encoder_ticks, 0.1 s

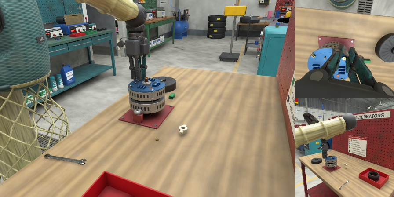R joints 112 41 60 113 -80 -71 -81, 680 -139 150, 0 -1 -100, 54 84 -1, 17. Torso joints 702. Camera 802 -954 424, -10 90 -42, 100 9 -4
3323,2509,2731,3332,1133,1246,1128,17,702

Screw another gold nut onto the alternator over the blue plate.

3314,2516,2739,3332,1129,1242,972,17,702
